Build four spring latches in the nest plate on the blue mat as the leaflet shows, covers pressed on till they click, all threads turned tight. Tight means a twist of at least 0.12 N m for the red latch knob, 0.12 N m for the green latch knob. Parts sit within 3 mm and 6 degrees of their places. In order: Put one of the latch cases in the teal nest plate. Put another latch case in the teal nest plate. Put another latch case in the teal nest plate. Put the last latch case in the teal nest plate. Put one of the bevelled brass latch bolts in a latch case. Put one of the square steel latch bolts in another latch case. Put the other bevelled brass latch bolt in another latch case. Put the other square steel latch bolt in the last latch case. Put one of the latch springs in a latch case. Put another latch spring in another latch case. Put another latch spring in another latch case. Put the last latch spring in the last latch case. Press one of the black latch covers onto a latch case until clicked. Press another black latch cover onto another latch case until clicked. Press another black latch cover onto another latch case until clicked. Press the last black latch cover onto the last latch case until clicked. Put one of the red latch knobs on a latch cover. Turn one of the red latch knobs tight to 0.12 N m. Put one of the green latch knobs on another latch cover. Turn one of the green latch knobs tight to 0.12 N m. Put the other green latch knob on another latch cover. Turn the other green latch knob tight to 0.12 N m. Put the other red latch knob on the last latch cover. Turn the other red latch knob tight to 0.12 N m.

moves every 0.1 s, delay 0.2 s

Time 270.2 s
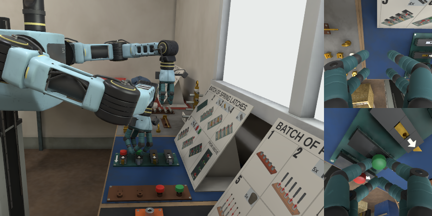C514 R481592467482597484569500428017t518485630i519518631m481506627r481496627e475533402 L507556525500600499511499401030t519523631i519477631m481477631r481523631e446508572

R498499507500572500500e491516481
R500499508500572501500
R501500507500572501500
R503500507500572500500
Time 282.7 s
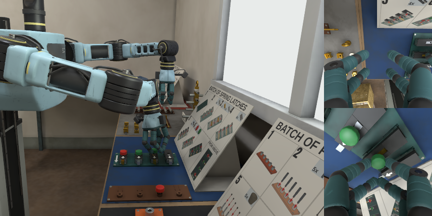C514 R501590469520597485560500580018t519483630i519518631m481505627r481493627e477526402 L507556525500600499511499401030t519523631i519477631m481477631r481523631e446508572

hold
hold
R498500498500514500500i500477490m500491496r500509496
R497500497500529500500t500514495i500476489m500490495r500510495e498509508
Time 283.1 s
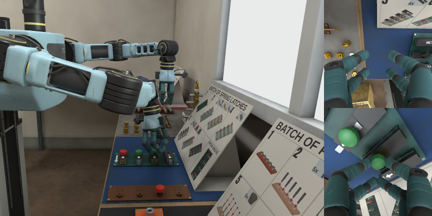C514 R501591469520597486560500580018t519483630i519518631m481505627r481493627e477527402 L507556525500600499511499401030t519523631i519477631m481477631r481523631e446508572

R495500496500548500500
R492500496500561500500
R491500496500570500500
R489500497500574500500
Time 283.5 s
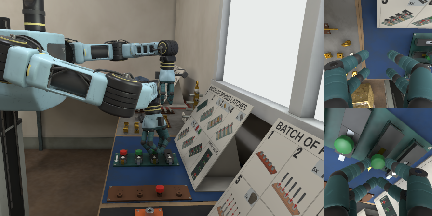C514 R500591468513597480584500555018t518483631i519517631m481504627r481493627e477529404 L507556525500600499511499401030t519523631i519477631m481477631r481523631e446508572

R490500499500575500500e497508507
R490500501500575500500e498506503
R491500503500575500500
R491500505500576500500
